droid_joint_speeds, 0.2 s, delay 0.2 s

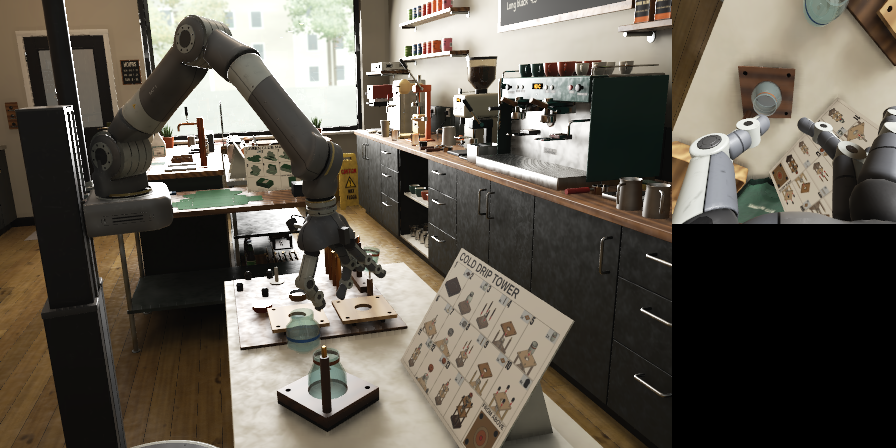R joints 46 45 -11 88 1 55 -106, 441 -489 1005, 6 3 -100, 90 44 7, 38, tips 0 -32 175, 30 125 157, 0 29 178, -30 124 158. Torso joints 885. Base. Camera 119 -1527 1427, 30 92 -25, 95 -32 -4

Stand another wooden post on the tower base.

[-0.48, -0.19, -0.10, 0.33, 0.14, -0.17, 0.34, 0.75, 0.000, 0.000, 0.000, 0.000, 0.000, 0.000, 0.000, 0.000, 0.000, 0.000, 0.000, 0.000, -0.003, 0.000, 0.000, 0.00]
